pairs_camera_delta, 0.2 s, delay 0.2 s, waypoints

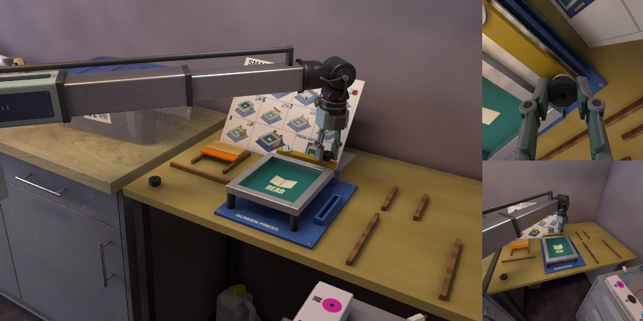R 233 -16 1277, -4 89 45, 96 -8 26, 31. Base. Camera 644, 4 -89 -45

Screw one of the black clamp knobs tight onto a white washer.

position x=+1 y=+0 z=+0 rotation rx=-1.2 ry=+23.9 rz=+11.5 grip=-31 | base forward=+0 left=+0 turn_left=+0.0
